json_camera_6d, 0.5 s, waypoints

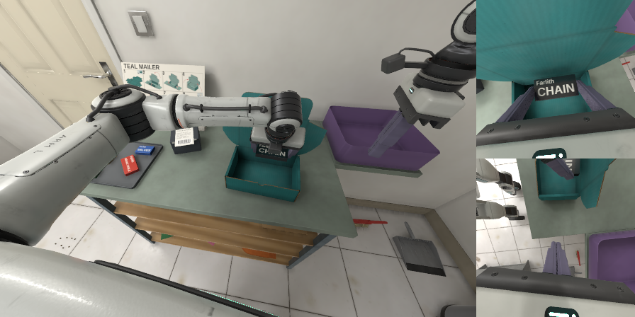R 353 -19 406, 0 68 73, 40 -67 62, 0. L 119 -25 553, 11 24 96, 97 17 -16, 109. Base. Head 14 47. Camera 510, 0 -68 -73
{"right": {"position": [0.353, -0.019, 0.406], "rotation": [-0.915, -0.293, 0.277, 0.403, -0.669, 0.624], "gripper": 0.000}, "left": {"position": [0.119, -0.025, 0.553], "rotation": [0.206, -0.955, 0.214, 0.972, 0.174, -0.159], "gripper": 0.109}, "base": [0.000, 0.000, 0.000], "head": [0.244, 0.820]}

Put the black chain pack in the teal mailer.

{"right": {"position": [0.352, -0.019, 0.406], "rotation": [-0.915, -0.293, 0.278, 0.404, -0.669, 0.624], "gripper": 0.005}, "left": {"position": [0.134, -0.024, 0.551], "rotation": [0.208, -0.957, 0.203, 0.970, 0.175, -0.169], "gripper": 0.103}, "base": [0.000, 0.000, 0.000], "head": [0.243, 0.820]}
